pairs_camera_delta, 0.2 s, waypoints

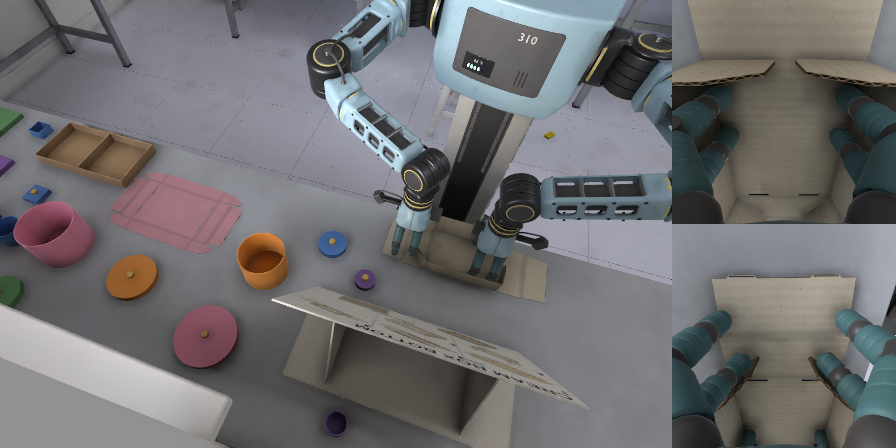R 166 29 899, 1 57 82, 34 -77 53, 74, tips 19 -45 131, 19 45 131, -19 35 129, -19 -35 129. L 325 80 870, 1 57 82, -35 77 -53, 74, tips 19 45 131, 19 -45 131, -19 -45 131, -19 46 131. Base. Camera 781, -1 -57 -82

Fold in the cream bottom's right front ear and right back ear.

R: position x=+17 y=+7 z=-3 rotation rx=+0.1 ry=+0.0 rz=-0.1 grip=+1 thumb thumb_x=+0 thumb_y=+1 thumb_z=+0 index index_x=+0 index_y=+0 index_z=+0 middle middle_x=+0 middle_y=+3 middle_z=+1 ring ring_x=+0 ring_y=-3 ring_z=+1 | L: position x=+1 y=+7 z=+9 rotation rx=+0.1 ry=-0.2 rz=-0.1 grip=+1 thumb thumb_x=+1 thumb_y=+0 thumb_z=+0 index index_x=+0 index_y=-1 index_z=+1 middle middle_x=+0 middle_y=+1 middle_z=+0 ring ring_x=+0 ring_y=+0 ring_z=+0 | base forward=+0 left=+0 turn_left=+0.0
